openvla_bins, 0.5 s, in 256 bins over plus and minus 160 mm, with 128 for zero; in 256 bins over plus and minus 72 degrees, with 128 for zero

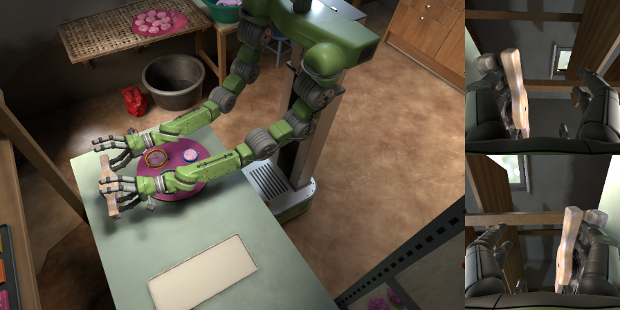R -468 6 1106, -90 36 -26, 0 59 80, 112, tips 18 -65 147, 18 63 147, -18 64 147, -18 -63 147. L -404 137 1007, -96 23 -17, 0 -60 -80, 112, tips 19 64 147, 18 -64 147, -18 -64 147, -18 63 147. Base. Camera 1071, 0 -60 -80

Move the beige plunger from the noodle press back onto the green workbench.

127 129 126 128 128 128 184 128 139 129 128 115 130 128 114 130 128 141 130 127 129 127 128 128 128 184 128 118 129 128 142 130 128 142 130 128 114 130 128 128 128
